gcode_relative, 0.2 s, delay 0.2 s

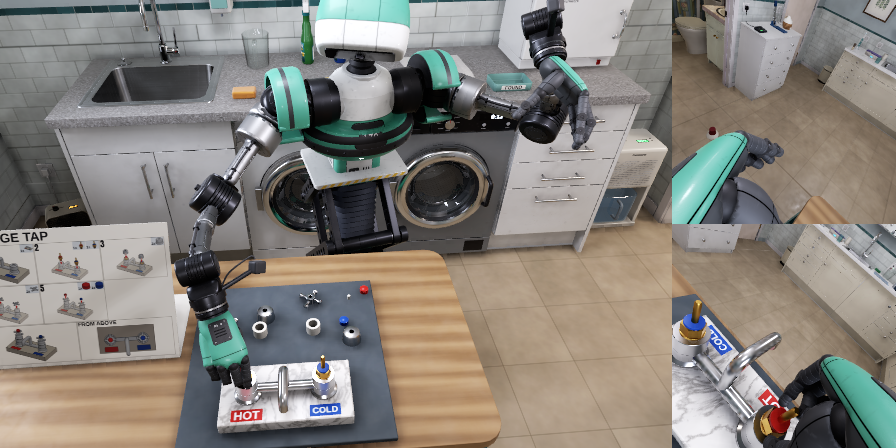R 622 -429 111, -1 8 -100, 99 11 0, 19, tips 15 23 125, 16 70 126, 6 44 74, -10 40 66, -21 39 59. L 525 192 480, 43 -65 -63, -72 -67 19, 96, tips 15 12 123, 21 -106 124, 4 -106 125, -13 -107 122, -28 -104 102. Base. Camera 1210 -414 923, -75 22 -63, 28 96 -1

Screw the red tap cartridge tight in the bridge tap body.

T1 G91 G1 X0.1 Y-0.1 Z-1.2 A0.1 B0.1 C3.2 S0.0
T1 M100 (thumb) 0.2 0.5 -0.3
T1 M100 (index) 0.9 -4.7 0.1
